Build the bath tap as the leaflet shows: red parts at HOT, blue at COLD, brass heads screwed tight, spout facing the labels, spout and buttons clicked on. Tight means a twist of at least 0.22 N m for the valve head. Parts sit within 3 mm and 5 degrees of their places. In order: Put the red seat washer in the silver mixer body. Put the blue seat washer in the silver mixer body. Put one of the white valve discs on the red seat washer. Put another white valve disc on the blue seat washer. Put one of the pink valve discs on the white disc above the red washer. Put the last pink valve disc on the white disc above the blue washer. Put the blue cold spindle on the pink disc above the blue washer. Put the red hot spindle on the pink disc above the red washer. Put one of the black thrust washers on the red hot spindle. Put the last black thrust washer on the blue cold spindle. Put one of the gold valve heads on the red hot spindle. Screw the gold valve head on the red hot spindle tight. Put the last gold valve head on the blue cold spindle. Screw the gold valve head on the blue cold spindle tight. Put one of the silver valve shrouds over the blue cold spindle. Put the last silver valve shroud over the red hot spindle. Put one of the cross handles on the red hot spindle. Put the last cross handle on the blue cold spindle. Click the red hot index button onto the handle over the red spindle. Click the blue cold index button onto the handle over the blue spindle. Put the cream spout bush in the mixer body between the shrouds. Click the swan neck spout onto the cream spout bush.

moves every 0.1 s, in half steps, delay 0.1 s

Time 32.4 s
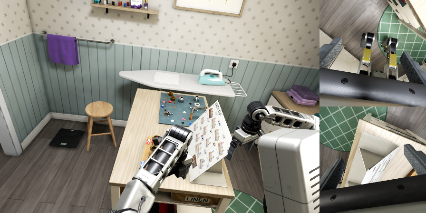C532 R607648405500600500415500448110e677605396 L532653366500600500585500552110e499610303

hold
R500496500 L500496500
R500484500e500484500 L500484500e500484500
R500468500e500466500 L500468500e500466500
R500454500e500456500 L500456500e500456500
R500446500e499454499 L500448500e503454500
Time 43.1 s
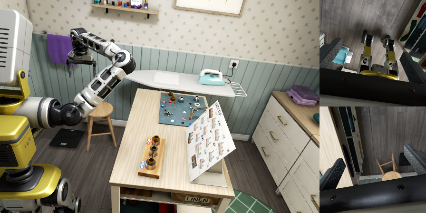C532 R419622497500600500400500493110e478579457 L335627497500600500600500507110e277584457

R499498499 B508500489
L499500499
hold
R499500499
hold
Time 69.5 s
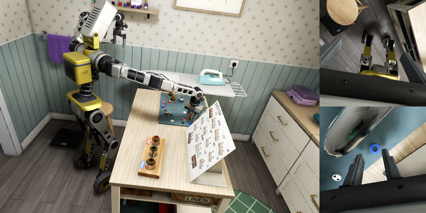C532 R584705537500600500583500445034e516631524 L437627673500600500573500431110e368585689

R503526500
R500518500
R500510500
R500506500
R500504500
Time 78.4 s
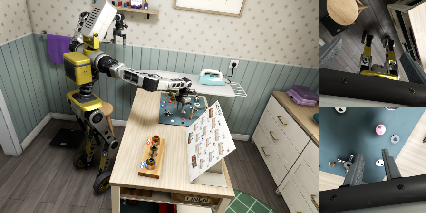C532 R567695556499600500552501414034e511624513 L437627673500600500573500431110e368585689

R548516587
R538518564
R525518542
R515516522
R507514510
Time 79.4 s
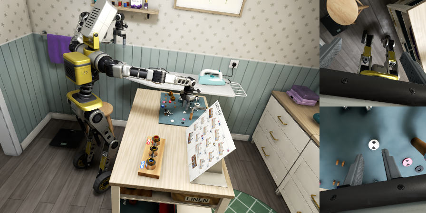C532 R576701571500600500552501414034e519625533 L437627673500600500573500431110e368585689

R507512499
R511526500
R510534502
R507532502
R503524500
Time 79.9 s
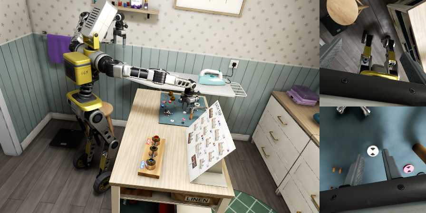C532 R578707571500600500552500414034e520628536 L437627673500600500573500431110e368585689

R500516500
R500510500
R500508500
R500506500
hold
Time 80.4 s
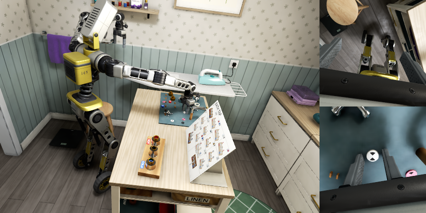C532 R578710572500600500552501414034e520630537 L437627673500600500573500431110e368585689

hold
R500500500499500499485
hold
R500500500500500500500
hold
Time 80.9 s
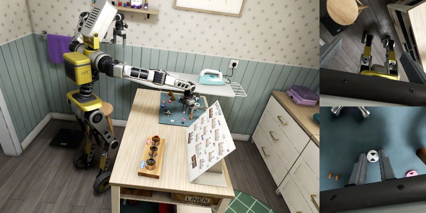C532 R578710572500600500552500414022e520630537 L437627673500600500573500431110e368585689

R500500500
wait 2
R500476500
R497448497e498470483 Le501500501
R493420487500498500500
R485408475500494500500
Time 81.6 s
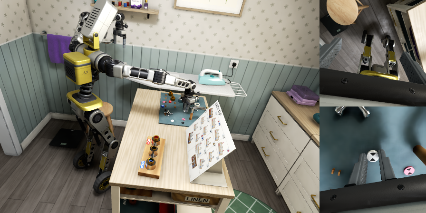C532 R578703571500600500552500415022e519624533 L437627673500600500573500431110e368585689

R475412455500492500500
R464424438500490500500
R456444424499488501500
R450462415500486503500
R446480408500486503500
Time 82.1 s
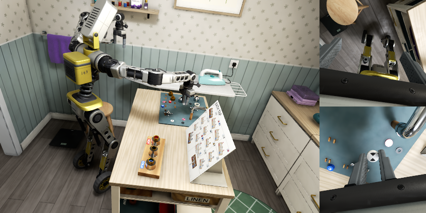C532 R571684558501600500558500419022e512621516 L437627673500600500573500431110e368585689

R447492405500484500500
R447498405499484501500
R447502405499484501500e430552437
R447502405499484501500
R445504406500484503500
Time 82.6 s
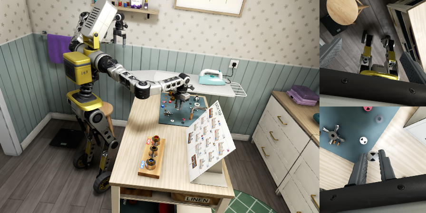C532 R555681531501600500570500429022e492636492 L437627673500600500573500431110e368585689

R444502405499486501500
R444502405499486501500e422512458
R447502405499484501500e424482459
R448500406500484500500e422474463
R448500406500484500500e426492473
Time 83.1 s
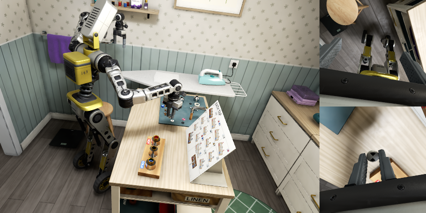C532 R542682508500600500579500438022e475638483 L437627673500600500573500431110e368585689

R445502406500486500500e429492479
R445506406500486500500e431480482
R448510409499486501500e437486488
R456512424499488501500
R468516442500490500500
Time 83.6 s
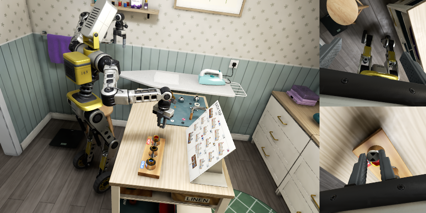C532 R526683481500600500587500451022e453635477 L437627673500600500573500431110e368584689

R479518462500494500500
R488516478499496501500
R495512491
R499508496
R499504499
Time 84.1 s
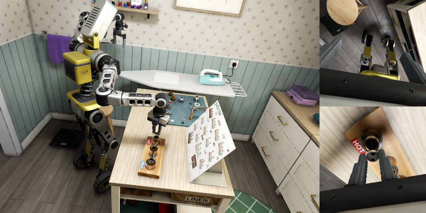C532 R522687474500600500589500455022e450635477 L437627673500600500573500431110e368584689

R500502500
R500502500
hold
hold
hold
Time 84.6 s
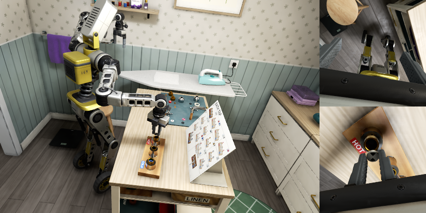C532 R522687473500600500589500455022e450635477 L437627673500600500573500431110e368584689

R504512507
R505524514
R507526513e504514502
R503524506e501514501
R501518501
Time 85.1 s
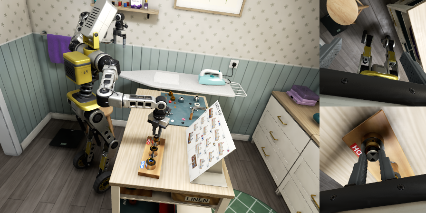C532 R523692476500600500589500455022e451636477 L437627673500600500573500431110e368585689

R500510500
R500506500
R500504500501500499507
hold
R500500500500500500500
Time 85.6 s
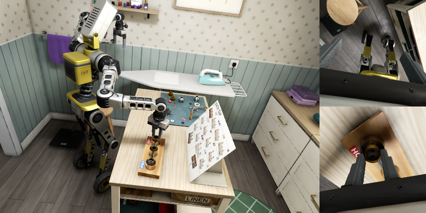C532 R523694476500600500589500455029e451638477 L437627673500600500573500431110e368585689

R500500500
hold
hold
R505486514
R514472533500502500500
R529476560500506500500e532498502
